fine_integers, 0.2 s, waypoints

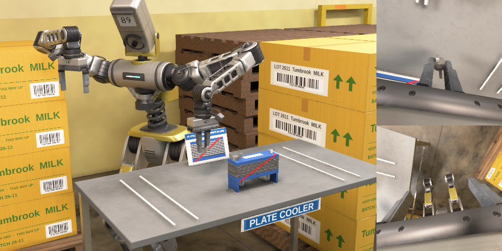R 398 -69 328, 0 0 -100, 0 -100 0, 110. L 251 422 117, 0 0 -100, 88 -47 0, 20. Base. Camera 1770 1291 658, -82 -51 -25, -52 85 -2
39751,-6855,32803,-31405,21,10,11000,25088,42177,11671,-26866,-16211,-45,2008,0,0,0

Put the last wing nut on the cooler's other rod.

39741,-6854,32801,-31404,22,11,11000,24040,44985,12269,-24068,-20119,-27,757,1,0,0
